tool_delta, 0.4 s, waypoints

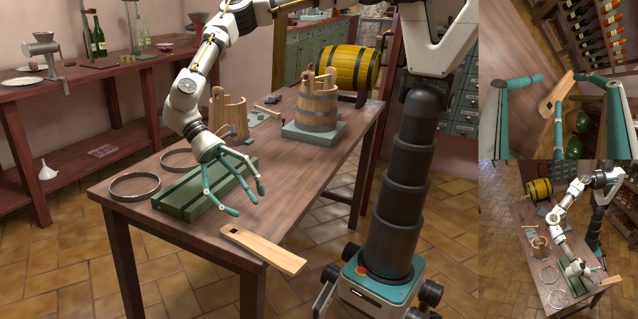R 24 447 667, 61 58 -53, -27 -48 -83, 72, tips 0 -43 200, 37 22 199, -37 21 200. Base. Camera 517, 0 45 89, 100 0 0

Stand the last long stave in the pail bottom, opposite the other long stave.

R501500500500500500500t500500500i500500500 B558511485
